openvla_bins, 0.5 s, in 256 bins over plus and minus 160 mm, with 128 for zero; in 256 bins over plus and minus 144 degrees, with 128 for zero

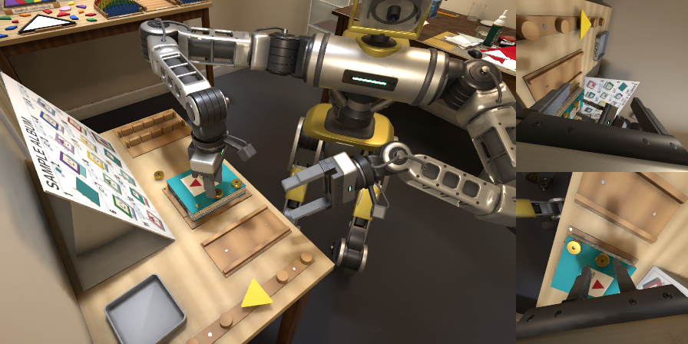R -101 30 692, -4 71 70, -21 68 -70, 40. L 68 55 580, -92 39 -3, -20 -55 -81, 110. Base. Camera 582, 4 -71 -70

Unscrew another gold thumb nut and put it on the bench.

132 139 137 127 144 144 93 128 128 128 128 128 128 255 128 128 128
